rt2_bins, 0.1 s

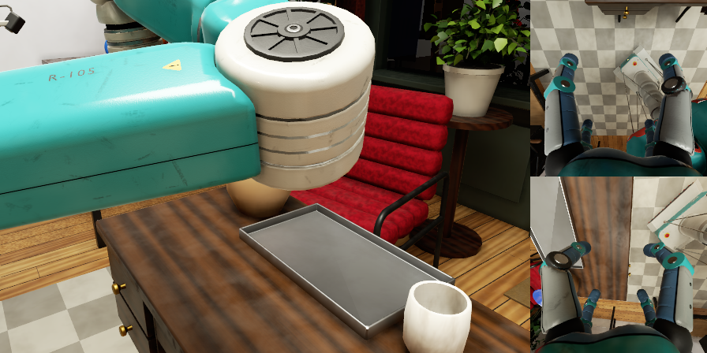R 346 -384 258, 9 -7 -99, 1 100 -7, 93, tips 0 -55 123, 51 0 123, 0 51 123, -51 0 123. L 416 -51 300, 0 0 -100, 0 -100 0, 126, tips 0 73 123, 73 0 123, 0 -73 123, -73 0 123. Camera -135 -610 443, 91 18 -38, 19 -98 -1

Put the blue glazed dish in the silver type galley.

0 147 131 127 121 122 127 99 128 130 128 125 128 128 128 125 128 131 128 128 128 128 128 128 128 128 0 128 128 128 128 128 128 128 128 128 128 128 128
